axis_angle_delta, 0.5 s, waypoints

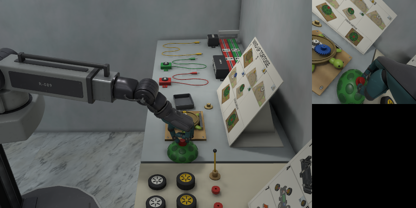R 645 -207 59, 0 0 -100, 98 -22 0, 4, tips 15 32 122, 15 65 122, 7 36 87, -9 31 78, -18 32 70. Base. Camera 442 -1079 744, 11 85 -51, 99 -16 -5

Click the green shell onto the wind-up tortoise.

position: 0.1 0.0 0.8; gripper: 0.0; thumb: 0.1 0.6 -0.1; index: 0.1 -0.8 -0.1; middle: 0.0 -0.1 -0.2; ring: 0.0 0.0 -0.3; little: 0.1 0.0 -0.2
